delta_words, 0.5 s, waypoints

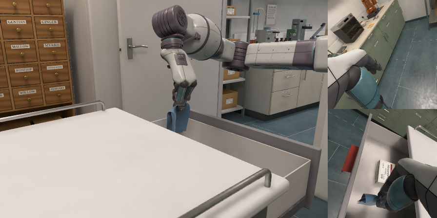R 43 234 820, -14 96 24, 30 27 -91, 0, tips 21 45 155, 25 65 155, 9 56 81. L 583 -19 278, 0 100 0, 20 0 98, 119, tips 22 14 152, 30 -130 154, 6 -130 154. Camera 1156, 0 29 96, 100 1 0

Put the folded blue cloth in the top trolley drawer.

R left 9 down 48 away 35 tipaway 11 ccw 15 tipleft 3 open 1t501512497i501491497m500499501 L right 0
